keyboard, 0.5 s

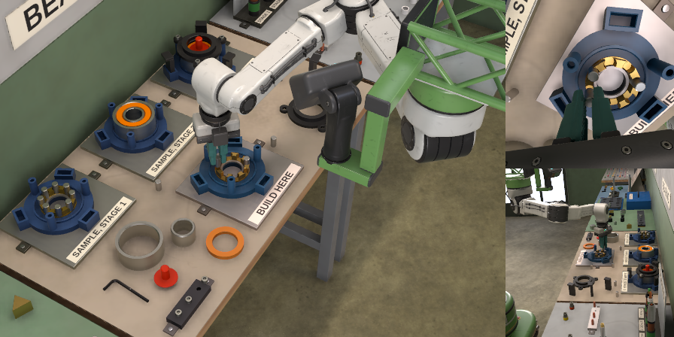R -73 1297 1241, 0 100 0, 97 0 25, 13. Base. Camera 1364, 0 73 68, 100 0 0

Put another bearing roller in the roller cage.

> f9 s2 x4
